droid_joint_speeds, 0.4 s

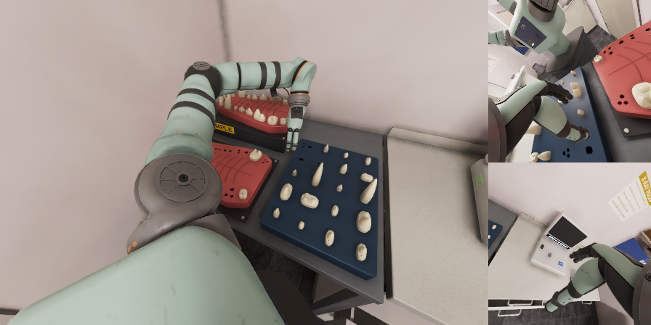R joints 147 67 -91 84 -109 115 -171, 429 -172 489, 0 0 -100, 100 0 0, 81, tips 13 -10 103, 18 89 104, 3 90 105. L joints 77 83 -76 83 -88 121 26, 412 380 105, 0 1 -100, 62 78 1, 60, tips 13 -3 105, 20 -75 105, 5 -76 105. Torso joints 307. Base. Head 58 44. Camera 69 72 468, 33 62 -71, 85 -52 -6

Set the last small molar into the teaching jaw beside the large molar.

[0.00, 0.00, 0.00, 0.00, 0.00, 0.00, 0.00, 0.00, 0.000, 0.000, 0.000, 0.000, 0.000, 0.000, 0.000, 0.000, 0.000, -0.13, -0.27, 0.27, -0.07, 0.29, -0.65, 1.14, 0.26, 0.000, 0.000, 0.000, 0.000, 0.000, 0.000, 0.000, 0.000, 0.000, 0.000, 0.000, 0.000, 0.000, 0.00, 0.00]
